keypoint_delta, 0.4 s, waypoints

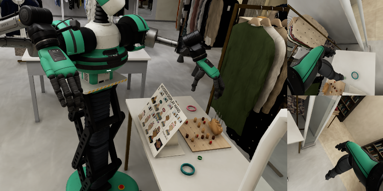R -179 333 563, 0 100 0, 72 0 -69, 96, tips 15 -12 123, 21 106 124, 4 106 125, -13 107 122, -28 104 102. L 293 422 841, 0 100 0, -84 0 55, 84, tips 15 1 125, 21 -97 126, 4 -99 125, -12 -99 122, -28 -100 105. Base. Camera 937, 5 48 88, 100 -10 0

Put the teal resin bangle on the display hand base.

R500500500 L514668524484499484512501518t500503499i500499500m500500500r500500500l500501500 B500500500
